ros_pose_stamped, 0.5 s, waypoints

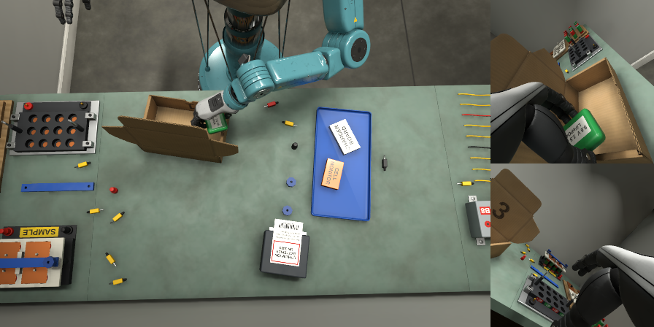R 414 -291 193, 54 19 -82, 77 28 57, 96, tips 15 -12 123, 21 105 124, 4 107 125. L 487 176 131, 2 -2 -100, -71 70 -3, 51, tips 15 -8 124, 22 -74 126, 4 -74 125. Base. Camera 746 419 1007, -21 -12 -97, -48 87 0
right_pose: {position: {x: 0.4138, y: -0.2911, z: 0.1927}, orientation: {x: 0.548, y: 0.781, z: 0.246, w: 0.173}}
right_gripper: {position: 0.0960}
right_thumb: {thumb_x: 0.0149, thumb_y: -0.0124, thumb_z: 0.1229}
right_index: {index_x: 0.0211, index_y: 0.1054, index_z: 0.1242}
right_middle: {middle_x: 0.0038, middle_y: 0.1066, middle_z: 0.1251}
left_pose: {position: {x: 0.4867, y: 0.1759, z: 0.1305}, orientation: {x: -0.386, y: 0.922, z: -0.016, w: 0.006}}
left_gripper: {position: 0.0514}
left_thumb: {thumb_x: 0.0154, thumb_y: -0.0076, thumb_z: 0.1243}
left_index: {index_x: 0.0216, index_y: -0.0737, index_z: 0.1256}
left_middle: {middle_x: 0.0045, middle_y: -0.0742, middle_z: 0.1254}
base: {forward: 0.0000, left: 0.0000, turn_left: 0.000}

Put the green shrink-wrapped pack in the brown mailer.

right_pose: {position: {x: 0.4136, y: -0.2912, z: 0.1927}, orientation: {x: 0.547, y: 0.782, z: 0.246, w: 0.173}}
right_thumb: {thumb_x: 0.0149, thumb_y: -0.0125, thumb_z: 0.1233}
right_index: {index_x: 0.0212, index_y: 0.1056, index_z: 0.1241}
right_middle: {middle_x: 0.0037, middle_y: 0.1067, middle_z: 0.1250}
left_pose: {position: {x: 0.5301, y: 0.0693, z: 0.1209}, orientation: {x: -0.222, y: 0.975, z: -0.019, w: 0.004}}
left_gripper: {position: 0.0365}
left_thumb: {thumb_x: 0.0162, thumb_y: -0.0204, thumb_z: 0.1235}
left_index: {index_x: 0.0213, index_y: -0.0657, index_z: 0.1243}
left_middle: {middle_x: 0.0045, middle_y: -0.0694, middle_z: 0.1243}
